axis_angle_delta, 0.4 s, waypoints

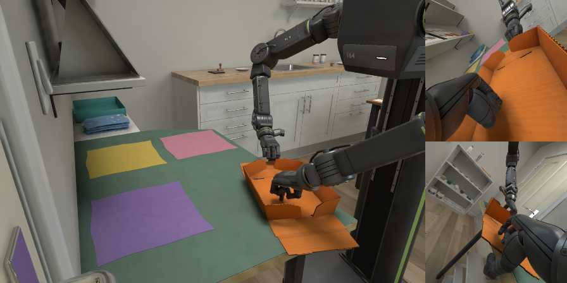R 329 -112 -5, 10 46 -88, 19 86 47, 27, tips 13 12 90, 13 67 92, 5 36 62, -8 34 56, -18 32 50. L 422 112 13, 8 -20 -98, -38 90 -21, 0, tips 18 -37 67, 14 -43 105, 5 -36 62, -8 -33 56, -19 -33 51. Base. Camera 768 672 435, -24 -90 -37, -97 26 -1

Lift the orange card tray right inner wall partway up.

right position: 0.4 2.2 1.0; rotation: -0.59 0.33 0.74 0.8; gripper: 2.7; thumb: 0.0 0.0 0.0; index: 0.0 0.0 0.0; middle: 0.0 0.0 0.0; ring: 0.0 0.0 0.0; little: 0.0 0.0 -0.1
left position: 0.1 -0.1 -0.5; rotation: 0.98 0.04 0.21 0.2; thumb: 0.0 0.0 0.0; index: -0.8 -1.2 0.1; middle: 0.0 0.0 0.0; ring: 0.0 0.0 0.0; little: 0.0 0.0 0.0
base: 0.0 0.0 0.0
